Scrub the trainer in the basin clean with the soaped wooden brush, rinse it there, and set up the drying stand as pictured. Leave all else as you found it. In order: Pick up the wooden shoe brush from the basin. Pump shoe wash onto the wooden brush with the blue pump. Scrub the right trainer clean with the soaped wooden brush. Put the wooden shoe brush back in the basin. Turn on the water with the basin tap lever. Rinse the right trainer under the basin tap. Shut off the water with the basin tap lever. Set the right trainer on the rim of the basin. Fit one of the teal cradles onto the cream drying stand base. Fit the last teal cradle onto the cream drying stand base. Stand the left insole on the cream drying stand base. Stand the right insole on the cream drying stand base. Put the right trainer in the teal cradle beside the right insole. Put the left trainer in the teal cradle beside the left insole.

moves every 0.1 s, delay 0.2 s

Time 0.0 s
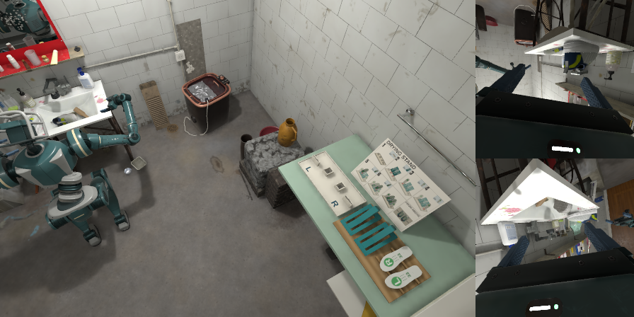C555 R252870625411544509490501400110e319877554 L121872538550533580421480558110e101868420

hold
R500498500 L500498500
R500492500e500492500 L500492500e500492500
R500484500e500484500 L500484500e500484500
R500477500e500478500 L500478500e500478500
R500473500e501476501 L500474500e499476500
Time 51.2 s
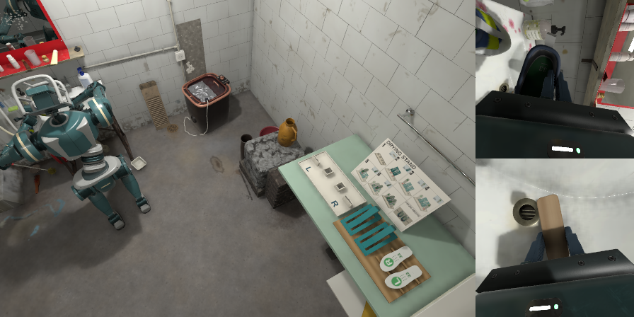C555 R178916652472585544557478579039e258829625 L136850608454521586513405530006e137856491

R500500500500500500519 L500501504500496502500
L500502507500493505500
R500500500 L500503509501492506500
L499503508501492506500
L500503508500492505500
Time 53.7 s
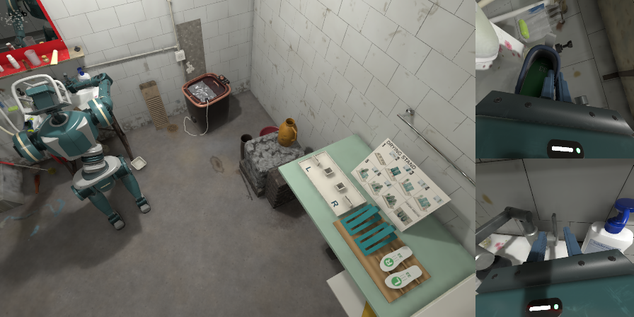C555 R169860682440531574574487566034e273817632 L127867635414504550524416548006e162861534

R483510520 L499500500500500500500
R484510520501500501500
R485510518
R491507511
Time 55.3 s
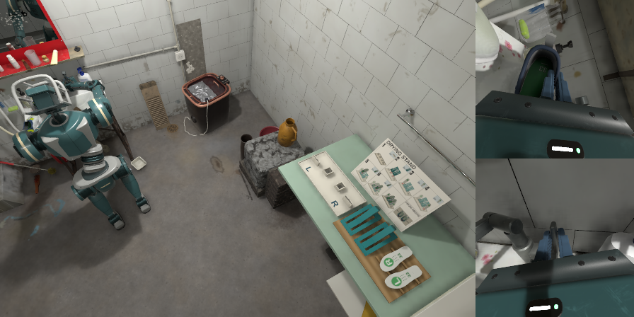C555 R159866694440530574575488565014e257825625 L127867635414505550524416548006e162861534

R500501499
R504502492e507496505
R508504483e516493508
R510508478
R510513478
R509517480
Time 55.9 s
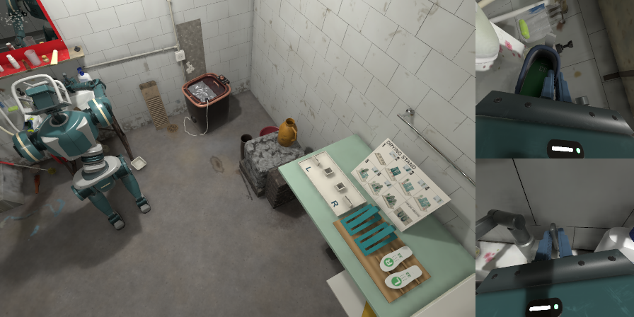C555 R161867690440528575576488564013e261824627 L127867635414504550524416548006e162860534

R508519482
R505516486
L501500500
L502504500501500499500
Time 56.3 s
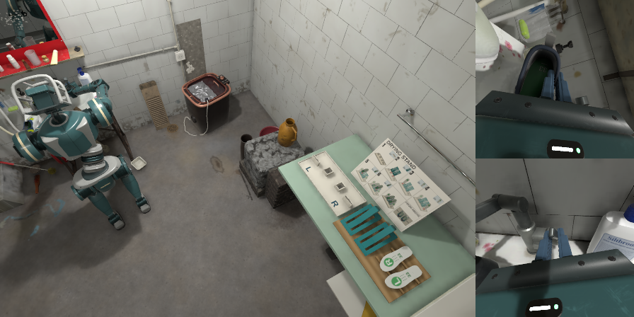C555 R164871684442527577576484563013e264826628 L127868635414505550524416548006e162860534

L503508500502500497500
L504510501502500496500
L505509501502500496500
L505508501502501497500
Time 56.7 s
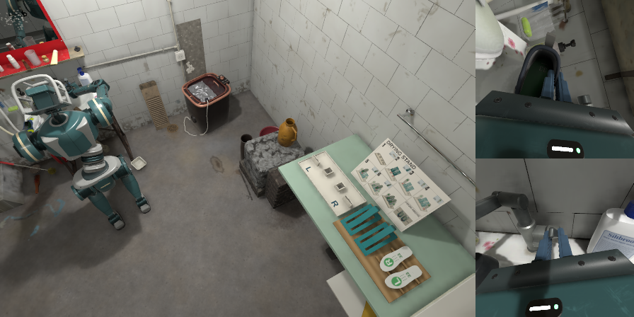C555 R165871684442528577576485563013e265827628 L128870635414506550522415547006e163861534

L505508501502501497500
L505508502502500496500
L506507502502500496500
L506507502502500496500
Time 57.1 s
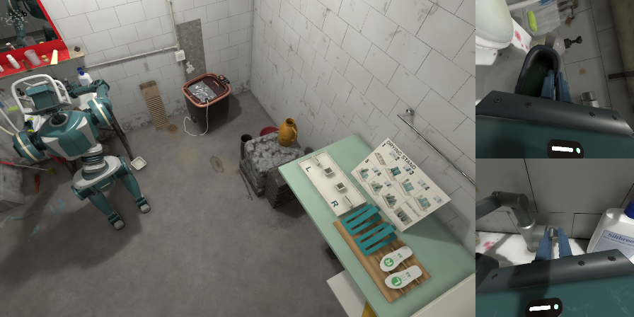C555 R165871684442528577576485563013e265827628 L130874636415509551518412545006e164863534

L506507502502500496500
L506506503502500497500
L507505503502501497500
L507505503503501496500
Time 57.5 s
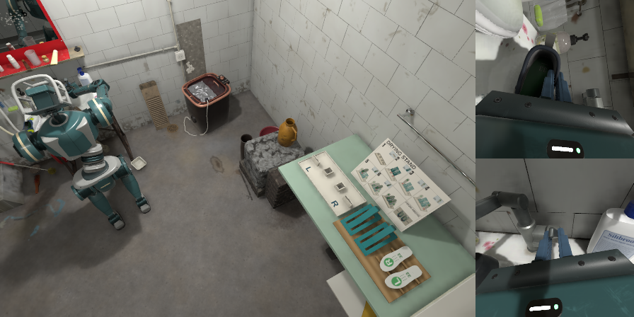C555 R165871684442528577576485563013e265827628 L133877637415513551512410542006e167864535

L507506503503500496500
L507506503502500497500
L506505503502501497500
L506504503502502497500
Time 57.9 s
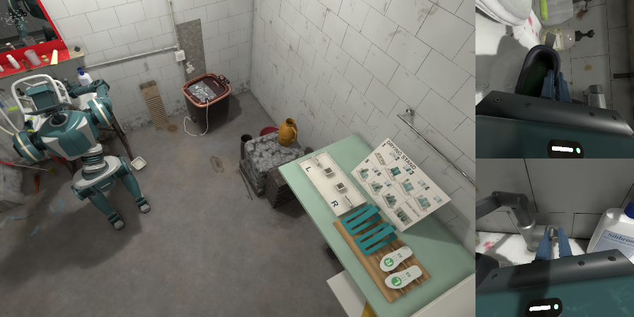C555 R165871684442528577576485563013e265827628 L136880638416515552508408539006e170864536

L507504503502501497500
L507504503502501496500
L507503503502501496500
L507503503502501497500
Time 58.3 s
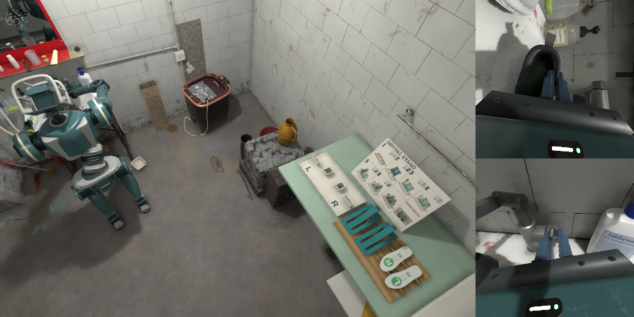C555 R165871684442528577576485563013e265827628 L138882639418518554504407537006e171865536

L508503504502502497500
L507503503502502497500
L507503503502501497500
L507503503502501497500
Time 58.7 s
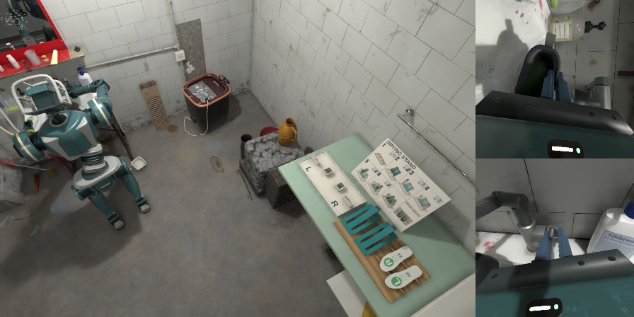C555 R165871684442528577576485563013e265827628 L141883641420520557501406535006e172866536

L508503503502501497500
L507503503502501497500e500500501
L507502503502501497500
L504501502
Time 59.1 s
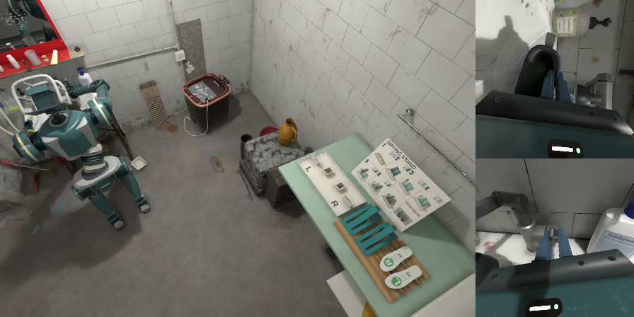C555 R165871684442528577576485563013e265827628 L144885642422522558497405532006e173866536

hold
L500500500
hold
hold
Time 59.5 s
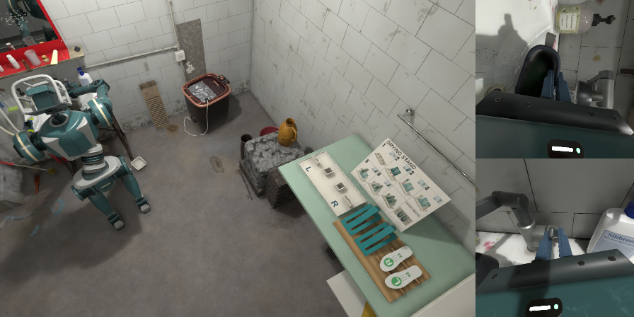C555 R165871684442528577576485563013e265827628 L145885642423523559496405532006e174866537

L503500501501501498500
L506501502501501497500
L508501503501502497500
L508501503501502498500
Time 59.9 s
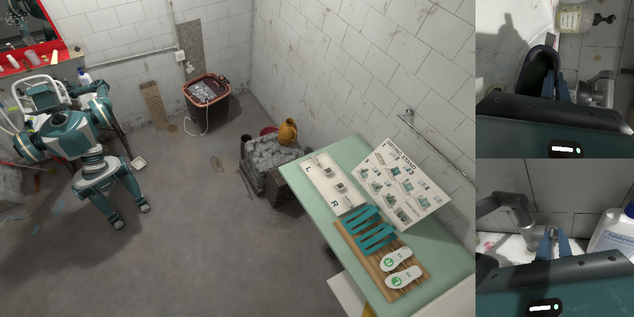C555 R165871684442528577576485563013e265827628 L146885643424524560494405531006e174866536

L508501503501502497500
L508500503501501497500
L508500502501501497500
L508500502501502497500
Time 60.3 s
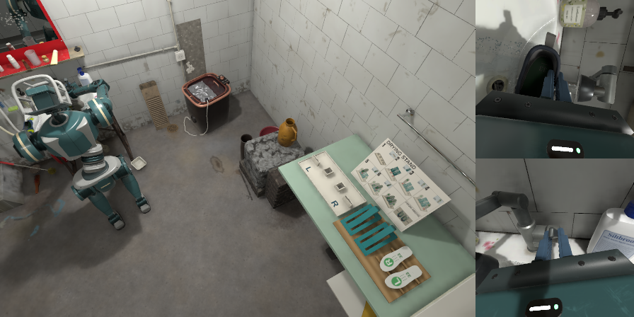C555 R165871684442528577576485563013e265827628 L149886644426526562492405531006e175867536

L508500502501502497500e506504498
L507499503501502498500e508505499
L508500503501502498500
L507499502501501497500
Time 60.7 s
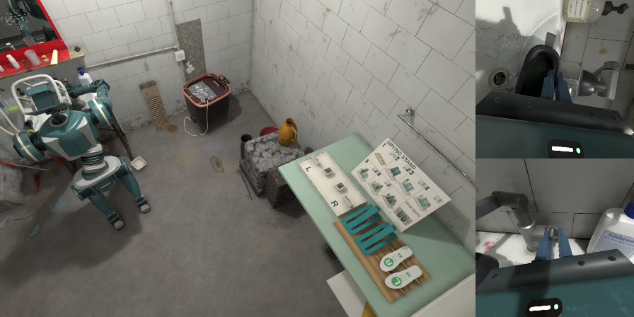C555 R165871684442528577576485563013e265827628 L153886645429529564489405530006e177868536

L508499502501501497500
L507498502501501498500
L505499501501501498500
R499506497 L503499501
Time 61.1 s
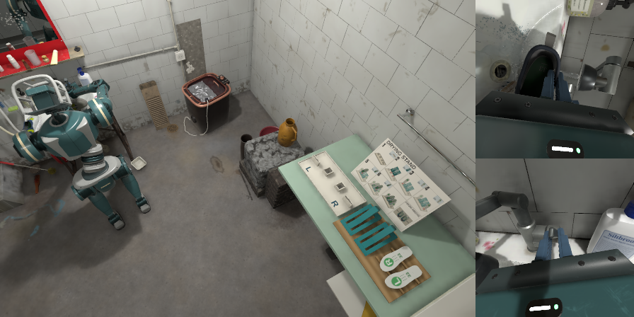C555 R165871684442528577576485563013e265827628 L156886646431530566486405529006e178869536

R496499503
R492493511
R489489519 L500500500
R489490520e487494496
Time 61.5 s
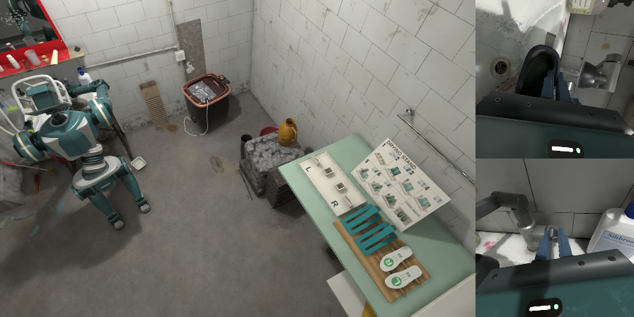C555 R164870685442530576576485563013e264826628 L157885646431531566486405529006e179869536

R489493520
R490495519 L500500498
R490496518 L507499488
R491496517503499499520 L513499478
